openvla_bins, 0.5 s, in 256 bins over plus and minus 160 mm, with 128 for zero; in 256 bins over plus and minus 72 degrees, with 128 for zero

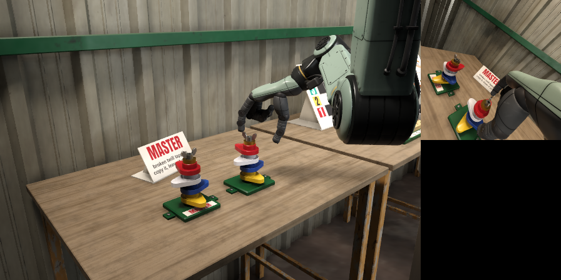R 131 -23 919, -16 91 39, -89 -31 35, 52, tips 19 9 149, 21 107 150, 8 52 90, -13 48 80. Base. Camera 427, -3 -95 -31

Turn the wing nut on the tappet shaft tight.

110 108 137 122 98 103 77 128 141 128 130 128 128 128 128 128 128 128 128 128 128 128
